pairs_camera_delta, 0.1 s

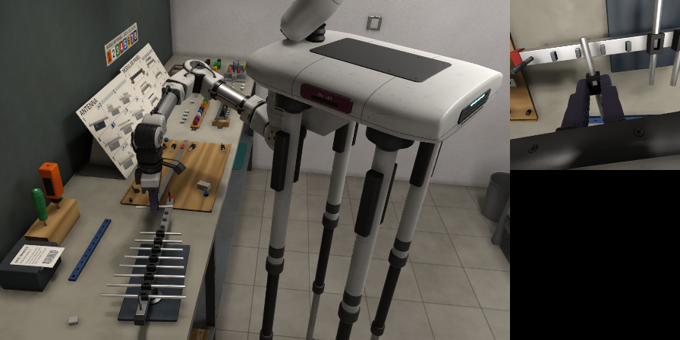R -298 99 1277, -5 85 53, 11 53 -84, 15. Base. Camera 917, 4 -85 -53

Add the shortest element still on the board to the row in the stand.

position x=+22 y=+22 z=-29 rotation rx=-0.2 ry=+4.2 rz=+2.7 grip=-15 | base forward=+0 left=+0 turn_left=+0.0
